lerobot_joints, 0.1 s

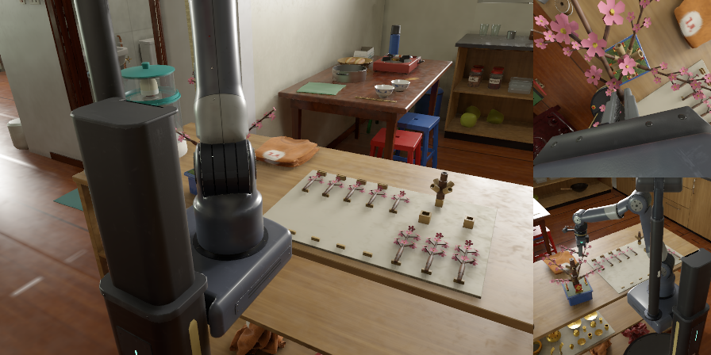R joints -38 25 81 5 67 147, 419 303 1099, 5 14 -99, 94 -35 0, 10. Torso joints 543. Base. Camera -543 -474 1449, 76 48 -44, 52 -85 -3
{"j1.pos": -38.0, "j2.pos": 24.7, "j3.pos": 81.3, "j4.pos": 5.0, "j5.pos": 66.6, "j6.pos": 147.0, "grip.pos": 10, "t1.pos": 543.4, "forward.pos": 0.0, "left.pos": 0.0, "turn_left.pos": 0.0}

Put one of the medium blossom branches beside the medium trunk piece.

{"j1.pos": -42.1, "j2.pos": 29.4, "j3.pos": 73.6, "j4.pos": 7.5, "j5.pos": 66.8, "j6.pos": 144.6, "grip.pos": 0, "t1.pos": 543.4, "forward.pos": 0.1, "left.pos": 0.1, "turn_left.pos": 0.0}
